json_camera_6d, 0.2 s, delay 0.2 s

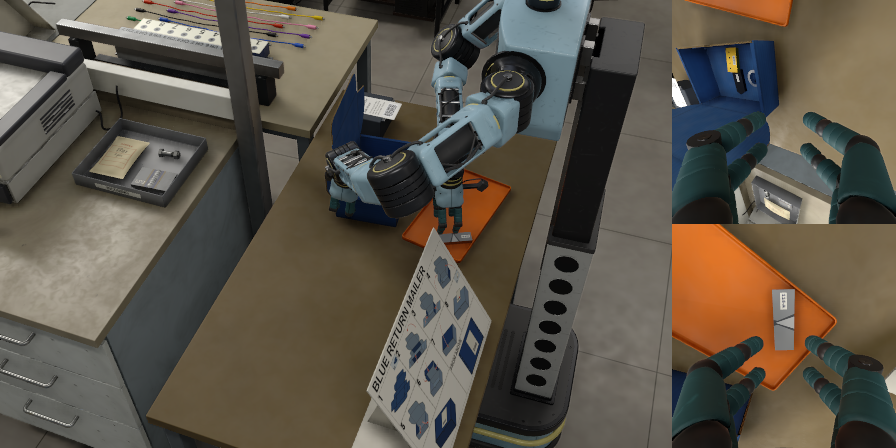R 269 -8 1946, 4 69 73, 6 72 -69, 40, tips 18 -28 131, 19 28 131, -19 28 131, -19 -28 131. L 28 -64 1848, 3 30 95, -30 92 -27, 35, tips 19 26 131, 19 -26 131, -19 -26 131, -19 26 131. Base. Camera 1491, -4 -69 -72
{"right": {"position": [0.269, -0.008, 1.946], "rotation": [0.997, -0.075, 0.013, 0.064, 0.724, -0.686], "gripper": 0.040, "thumb": [0.018, -0.028, 0.131], "index": [0.019, 0.028, 0.131], "middle": [-0.019, 0.028, 0.131], "ring": [-0.019, -0.028, 0.131]}, "left": {"position": [0.028, -0.064, 1.848], "rotation": [0.955, 0.273, -0.120, -0.296, 0.915, -0.273], "gripper": 0.035, "thumb": [0.019, 0.026, 0.131], "index": [0.019, -0.026, 0.131], "middle": [-0.019, -0.026, 0.131], "ring": [-0.019, 0.026, 0.131]}, "base": [0.000, 0.000, 0.000]}

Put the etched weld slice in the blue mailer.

{"right": {"position": [0.287, 0.007, 1.964], "rotation": [0.997, -0.081, 0.020, 0.072, 0.717, -0.694], "gripper": 0.040, "thumb": [0.018, -0.028, 0.131], "index": [0.019, 0.028, 0.131], "middle": [-0.019, 0.028, 0.131], "ring": [-0.019, -0.027, 0.131]}, "left": {"position": [0.028, -0.064, 1.849], "rotation": [0.954, 0.274, -0.119, -0.296, 0.915, -0.272], "gripper": 0.035, "thumb": [0.019, 0.026, 0.131], "index": [0.019, -0.026, 0.131], "middle": [-0.019, -0.027, 0.131], "ring": [-0.019, 0.026, 0.131]}, "base": [0.000, 0.000, 0.000]}
